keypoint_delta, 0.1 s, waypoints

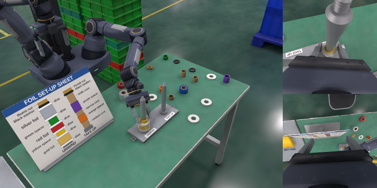R -391 485 917, 0 100 0, 68 0 73, 110. L -24 813 802, 29 71 -64, -91 0 -41, 52. Base. Camera 1699, -3 64 77, 100 4 0

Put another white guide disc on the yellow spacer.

R500500500500500500500500500 L492494534503500501502500503 B500499500
